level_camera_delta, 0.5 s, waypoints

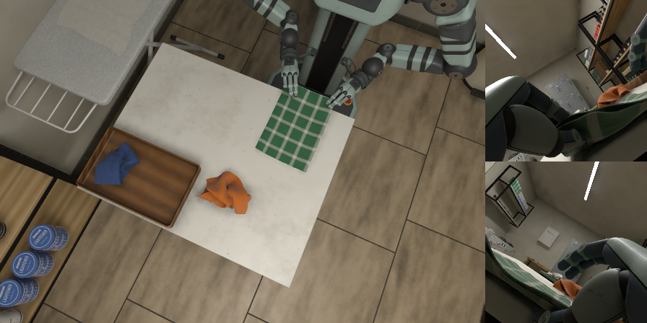R 170 1039 532, 10 55 -83, -19 -80 -56, 50, tips 13 8 104, 20 71 106, 6 70 105, -8 34 55. L 282 1035 490, -69 55 -47, 28 81 52, 0, tips 11 -30 105, 14 -42 105, 2 -40 106, -8 -36 47. Base. Camera 1065, -1 96 27, 100 1 0

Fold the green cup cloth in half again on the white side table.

R484497507500500500501t500500500i500500500m500500500r500500499 L500506501t504477491i502511496m502509495r500501500 B500500500
